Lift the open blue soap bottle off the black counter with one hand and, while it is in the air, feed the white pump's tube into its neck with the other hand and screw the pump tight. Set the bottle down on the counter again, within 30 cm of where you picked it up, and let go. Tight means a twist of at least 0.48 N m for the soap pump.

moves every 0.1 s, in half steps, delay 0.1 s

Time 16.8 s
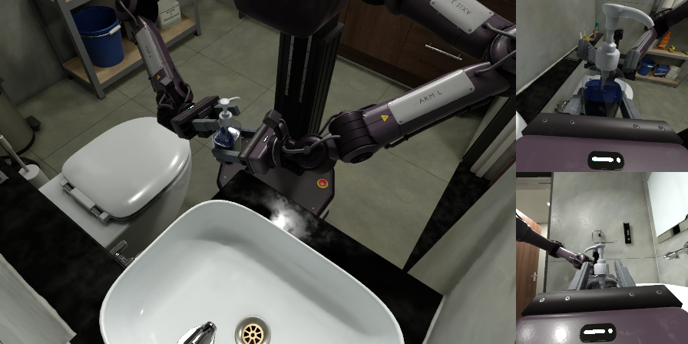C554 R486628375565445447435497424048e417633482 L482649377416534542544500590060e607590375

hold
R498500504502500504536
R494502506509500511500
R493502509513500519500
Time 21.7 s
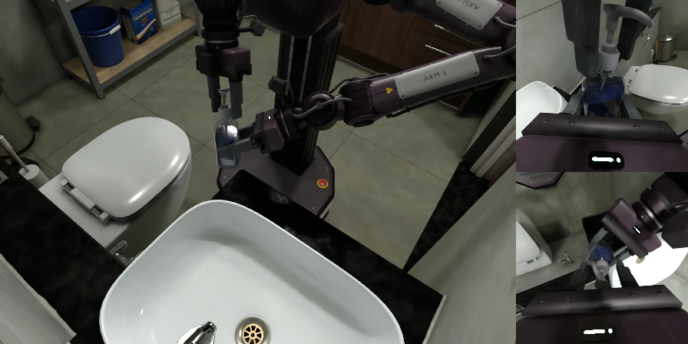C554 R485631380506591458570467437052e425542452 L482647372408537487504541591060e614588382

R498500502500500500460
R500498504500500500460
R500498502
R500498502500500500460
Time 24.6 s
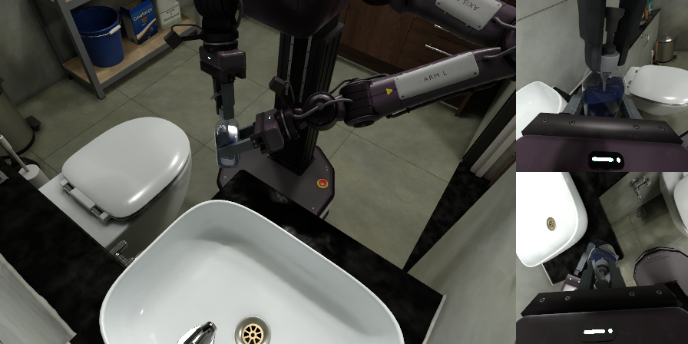C554 R485632379506591458460540582025e419559447 L482647372408537487503541591060e614588382

R502500504507590457500
R502498504507590457500e502502498
R502500504507588459500e502494500
R502498504506566469500
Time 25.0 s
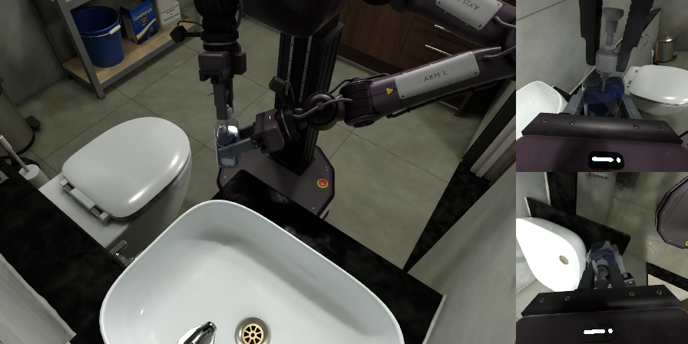C554 R484632379506591458535537586025e419559447 L482647372408537486503541591060e614588382

R502498504502542480500
R502500504503532484500
R502498504503530484500e500506498
R502498504503530486500e504492500
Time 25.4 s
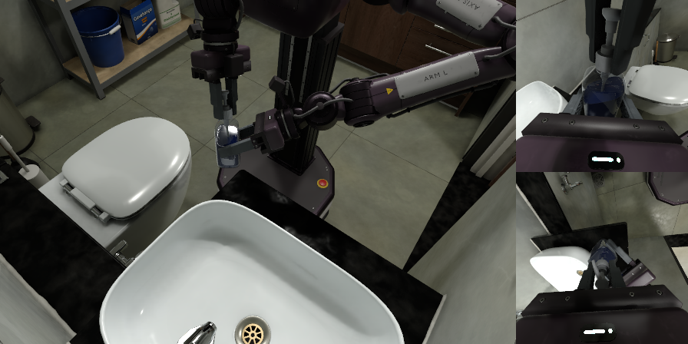C554 R485632379505591458572526565025e419561447 L482647372408537486503541591060e614588382

R502498504503528486500e506484502
R502498504503528486500
R502498502503530484500
R502498502503530484500
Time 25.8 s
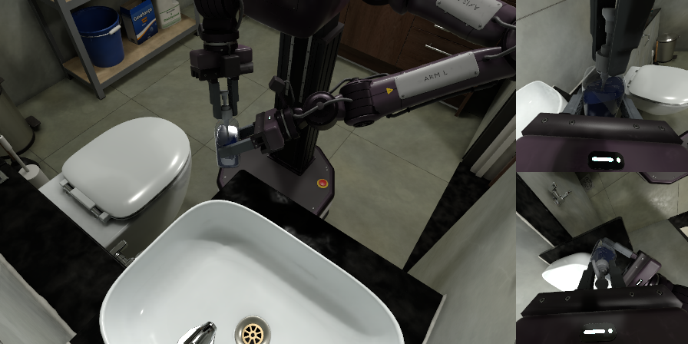C554 R485632379505591458587516547025e420559447 L482647372408537486503541591060e614588382

R500498502501530486500
R502498504501530486500e500504498
R502498504503532484500
R502498502502542480500
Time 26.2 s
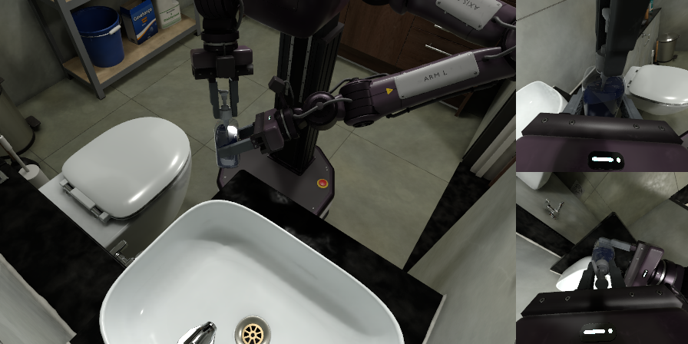C554 R485632379505591458597506524025e419560447 L482647372408537486503541591060e614588382

R502498502502548476540
R500498502503532484540
R500498502502510494540
R500498504500500498540
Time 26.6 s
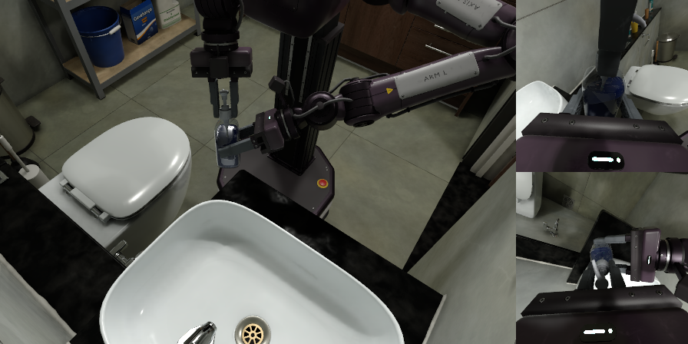C554 R485632379505591459600492495025e419563446 L482647372408537486503541591060e614588382

R500498504500500500540
R500498502500500500533
hold
hold
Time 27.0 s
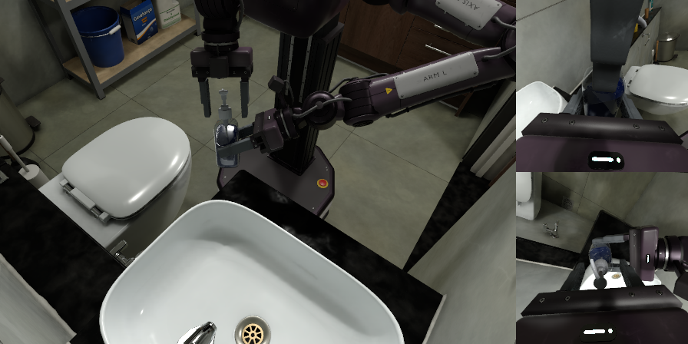C554 R485632379506591459599491494065e419563446 L482647372408537486503542591060e614588382

R498500504
hold
R498498504498496502500
R500498502497474512500
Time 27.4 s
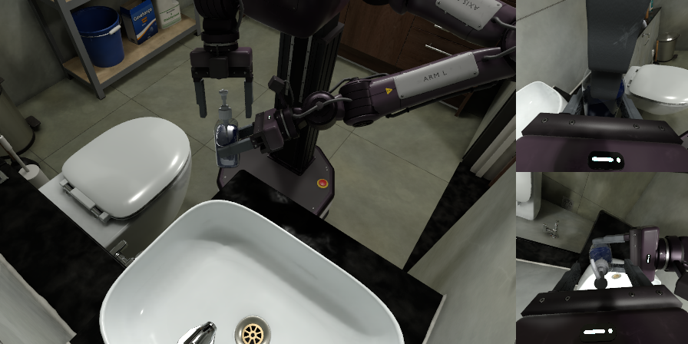C554 R485632379506591459599491494082e419563446 L482647372408537486503542591060e614588382

R500498502498448522500e504480504
R500498504496428532500
R498498504495414540500
R500498504493408543500
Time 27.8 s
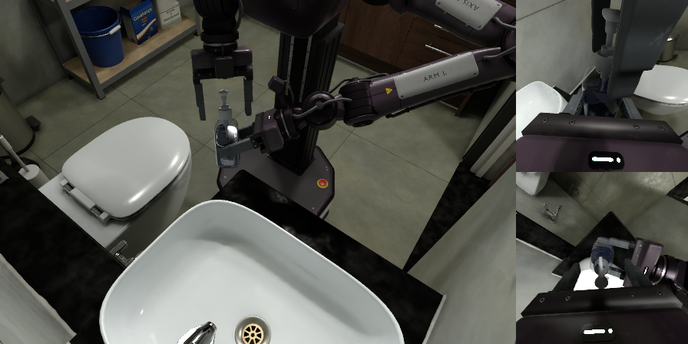C554 R485632379506591459595507530082e419560447 L482647372408537486503542591060e614588382

R500498504493406543500
R498500504495406542500e508472505
R500498502495412540500
R500498502494434531500
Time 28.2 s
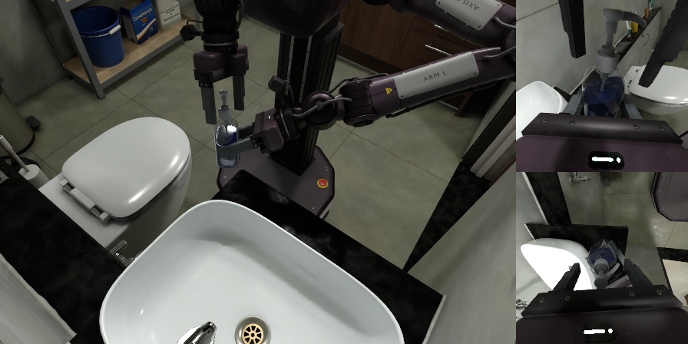C554 R485632379506591459546534582082e421554448 L482647372408537486503542591060e614588382

R500498504498456520500
R498498504497468514500
R498498502497470512500
R498498502497470514500e506486504
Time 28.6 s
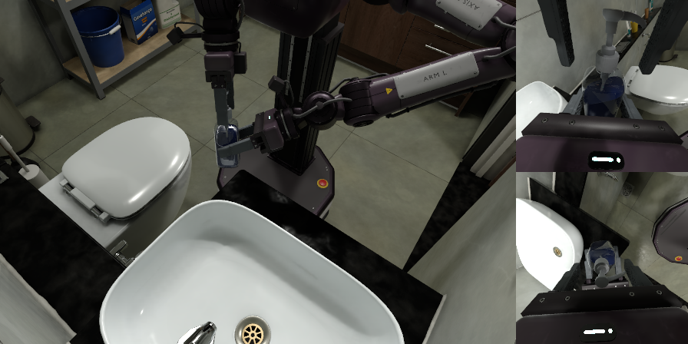C554 R485632379506591458503541591082e422551449 L482647372408537486503542591060e614588382

R500498502499470514500
R502498504499470514500
R500498504497470514500
R498500504497470514500
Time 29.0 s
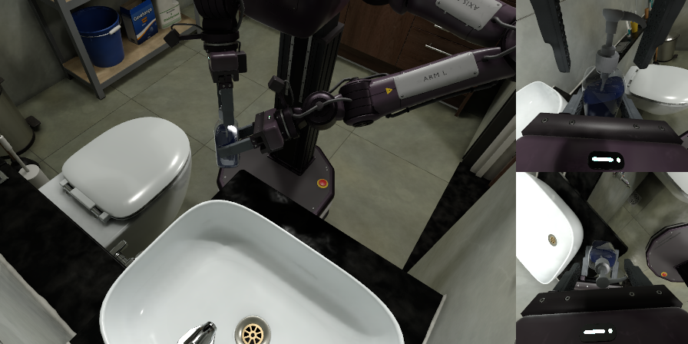C554 R485632379506591459477541588082e423548449 L482647372408537486503542591060e614588382

R498500504497470514500
R500498504499468514500
R500498502497464516500
R500498502496444524500e510480505
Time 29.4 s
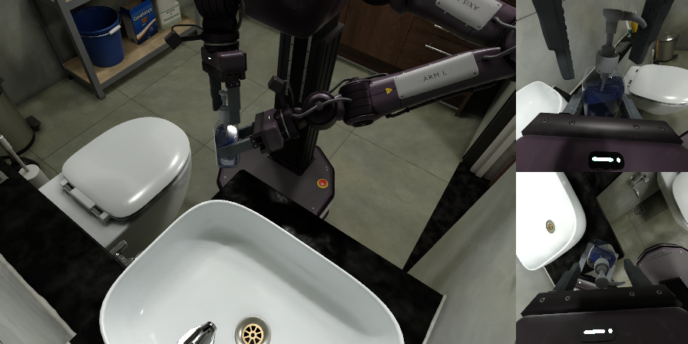C554 R485632379506591459452539579082e424547450 L482647372408537486503542591060e614588382

R500498504495420536500
R500498504493408543500
R500498504495406542470
R498498502495408542500e523470508
